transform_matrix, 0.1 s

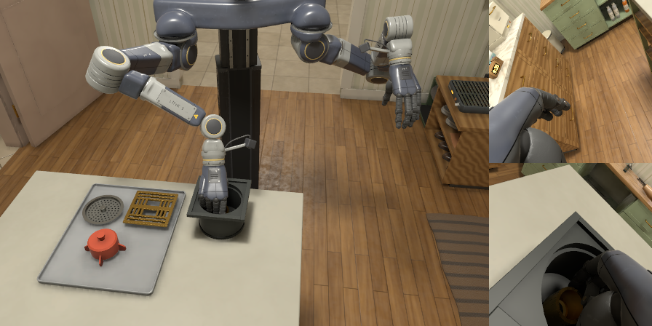R 503 -122 46, 0 1 -100, 99 -10 0, 31, tips 15 15 124, 15 79 126, 6 43 74, -10 40 66, -22 39 59. L 354 399 226, 0 0 -100, -100 0 0, 96, tips 15 12 123, 21 -106 124, 4 -106 125, -13 -107 122, -28 -104 102. Base. Camera 1313 -158 904, -76 9 -65, 13 99 -1
right matrix: 0.100 0.995 -0.003 0.503 0.995 -0.100 0.008 -0.122 0.008 -0.003 -1.000 0.046; gripper: 0.031; thumb: 0.015 0.015 0.124; index: 0.015 0.079 0.126; middle: 0.006 0.043 0.074; ring: -0.010 0.040 0.066; little: -0.022 0.039 0.059
left matrix: 0.000 -1.000 -0.003 0.354 -1.000 0.000 -0.003 0.399 0.003 0.003 -1.000 0.226; gripper: 0.096; thumb: 0.015 0.012 0.123; index: 0.021 -0.106 0.124; middle: 0.004 -0.106 0.125; ring: -0.013 -0.107 0.122; little: -0.028 -0.104 0.102
base: 0.000 0.000 0.000

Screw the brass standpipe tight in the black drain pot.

right matrix: -0.255 0.967 -0.008 0.503 0.967 0.255 0.018 -0.122 0.020 -0.003 -1.000 0.047; gripper: 0.032; thumb: 0.016 0.015 0.124; ring: -0.010 0.040 0.065; little: -0.021 0.039 0.060
left matrix: 0.000 -1.000 -0.002 0.354 -1.000 0.000 -0.002 0.399 0.002 0.002 -1.000 0.226
